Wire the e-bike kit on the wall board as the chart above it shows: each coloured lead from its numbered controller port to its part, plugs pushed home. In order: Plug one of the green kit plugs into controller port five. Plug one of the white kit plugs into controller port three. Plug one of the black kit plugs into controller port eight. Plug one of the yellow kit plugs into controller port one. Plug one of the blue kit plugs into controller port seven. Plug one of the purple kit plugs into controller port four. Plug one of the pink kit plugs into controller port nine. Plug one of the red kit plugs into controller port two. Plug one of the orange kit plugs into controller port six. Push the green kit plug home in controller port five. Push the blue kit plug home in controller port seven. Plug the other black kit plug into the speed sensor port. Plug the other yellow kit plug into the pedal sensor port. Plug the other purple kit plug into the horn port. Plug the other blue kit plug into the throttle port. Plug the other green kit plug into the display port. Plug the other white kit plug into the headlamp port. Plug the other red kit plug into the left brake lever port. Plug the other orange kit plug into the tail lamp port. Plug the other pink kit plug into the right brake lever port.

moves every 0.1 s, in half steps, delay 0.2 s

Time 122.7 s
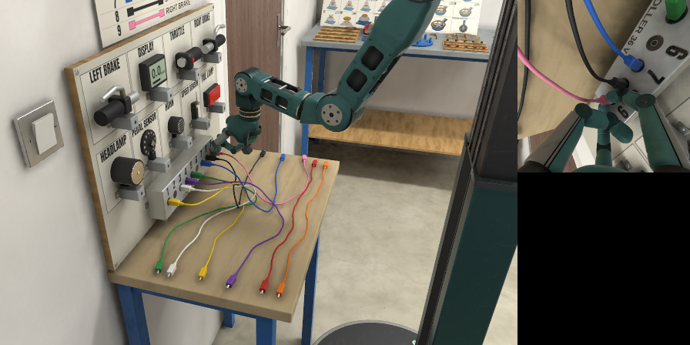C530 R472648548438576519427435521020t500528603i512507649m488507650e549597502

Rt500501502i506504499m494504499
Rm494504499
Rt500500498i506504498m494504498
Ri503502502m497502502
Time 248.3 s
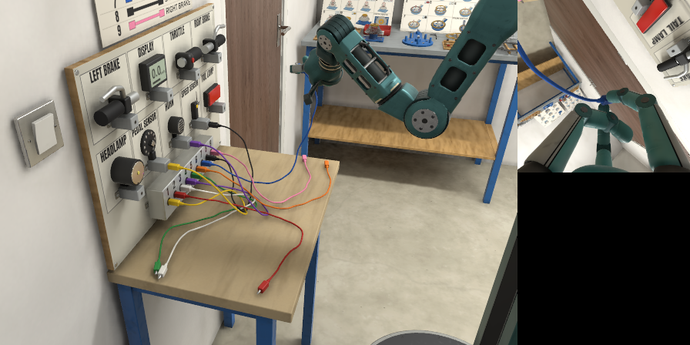C530 R526590551462534586449415512021t500528603i512507649m488507649e588590481

R412486451511474475500
R412488451509476476500
R410488452509476476500
R409490455506476475500
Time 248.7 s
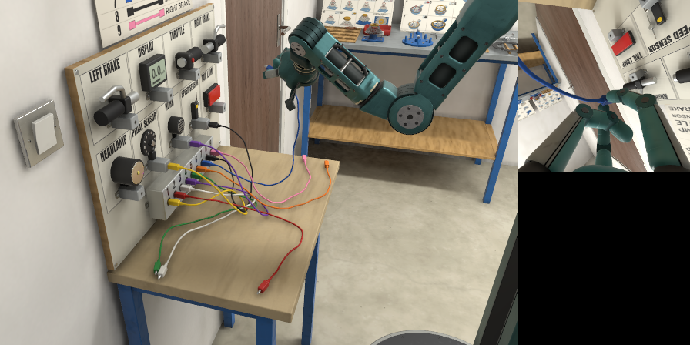C530 R507587541453534581435424494021t500528604i512507649m488507649e577585479

R408490459505478471500
R411494467502482470500
R413498474498484469500
R429504490494490475500
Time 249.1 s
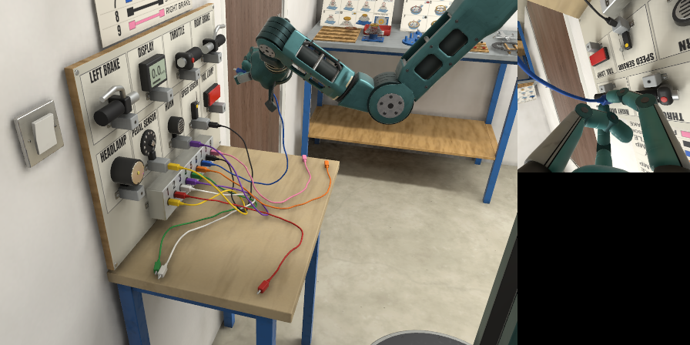C530 R488585532448540575424439480021t500528603i512507649m488507649e563576477

R449508504492498482500
R464508512494500489500
R470504512
R484502508499498498500
